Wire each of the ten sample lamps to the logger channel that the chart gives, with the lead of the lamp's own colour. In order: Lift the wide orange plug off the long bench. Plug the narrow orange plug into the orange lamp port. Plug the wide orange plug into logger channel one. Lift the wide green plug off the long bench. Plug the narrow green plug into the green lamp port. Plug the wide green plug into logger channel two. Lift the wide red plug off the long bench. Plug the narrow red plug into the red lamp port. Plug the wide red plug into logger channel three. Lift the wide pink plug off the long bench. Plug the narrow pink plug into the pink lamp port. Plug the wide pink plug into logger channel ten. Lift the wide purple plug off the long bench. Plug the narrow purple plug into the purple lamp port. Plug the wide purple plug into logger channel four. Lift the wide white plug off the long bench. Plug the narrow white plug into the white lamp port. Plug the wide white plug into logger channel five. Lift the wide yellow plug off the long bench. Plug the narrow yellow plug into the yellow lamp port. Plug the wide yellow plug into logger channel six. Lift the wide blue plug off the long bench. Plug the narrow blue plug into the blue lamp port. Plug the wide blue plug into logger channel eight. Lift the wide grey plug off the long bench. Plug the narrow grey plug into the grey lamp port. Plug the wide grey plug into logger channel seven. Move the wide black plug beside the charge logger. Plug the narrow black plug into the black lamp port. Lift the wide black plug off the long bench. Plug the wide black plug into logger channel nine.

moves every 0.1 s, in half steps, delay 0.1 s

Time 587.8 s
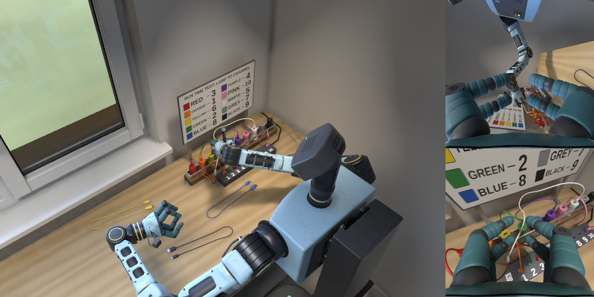C544 R495782541482554583598500521017t519484631i519517631m481516631r481484631e579776500 L463762436592499540508598484023t519519609i519480609m481481609r481520609e462763355

hold
hold
hold
R501504502
R500510504e496510486
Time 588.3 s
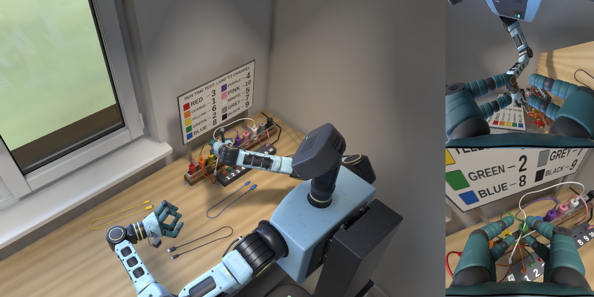C544 R494782541483553583598500520017t519484631i519517631m481516631r481484631e577776499 L463762436592499540508598484023t519519609i519480609m481481609r481520609e462763355

R500522509503502501500e493518477
R499532512503504501500e492522469
R498538514503506501500e491522467
R498538514503506501500e492516473
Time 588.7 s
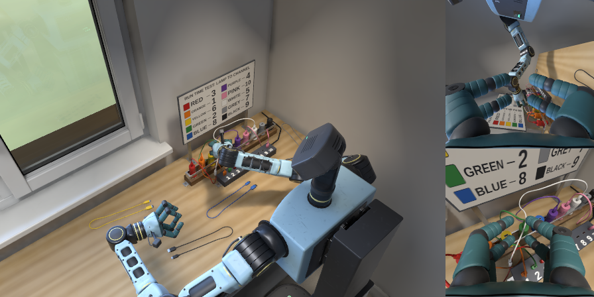C544 R494786543484552584598500518017t519484631i519517631m481516631r481484631e576778496 L463762436592499540508598484023t519519609i519480609m481481609r481520609e462763355

R498534514
R499530512
R500526509
R502524508
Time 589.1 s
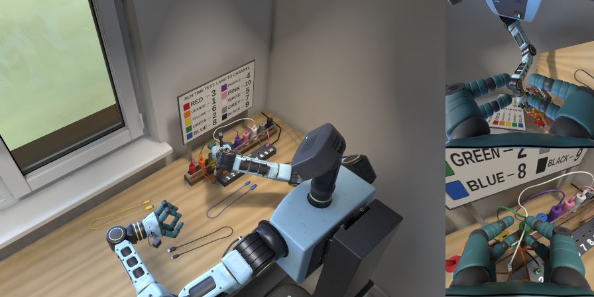C544 R493791545486552584599500516017t519484631i519517631m481516631r481484631e575780493 L463762436592499540508598484023t519519609i519480609m481481609r481520609e462763355

R503518505
R503512505
hold
hold
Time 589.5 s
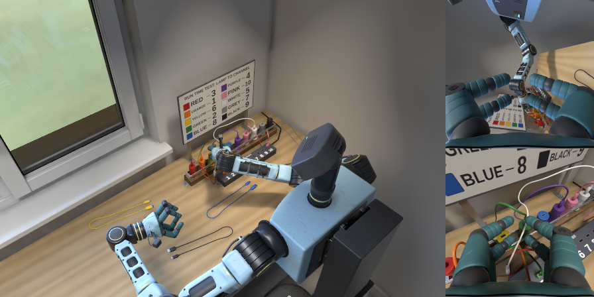C544 R493794546486552585599500516017t519484631i519517631m481516631r481484631e575781492 L463762436592499540508598484023t519519609i519480609m481481609r481520609e462763355

R503500501
Rt500505500i500496500m500495500r500505500
hold
Rt500505500i500495500m500495500r500505500
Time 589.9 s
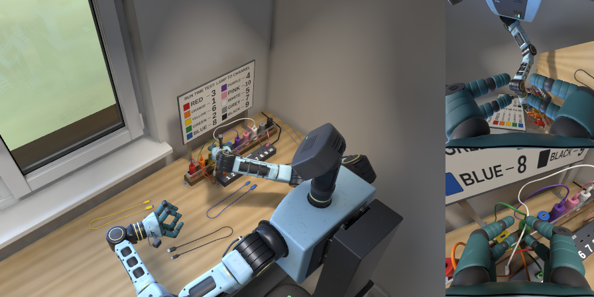C544 R493794546486552585599500516013t519486631i519515631m481515631r481486631e575781492 L463762436592499540508598484023t519519609i519480609m481481609r481520609e462763355

Rt500505500i500495500m500495500r500505500
Rt500505500i500495500m500495500r500505500
Rt500505500i500495500m500495500r500505500
Rt500505500i500495500m500494500r500505500
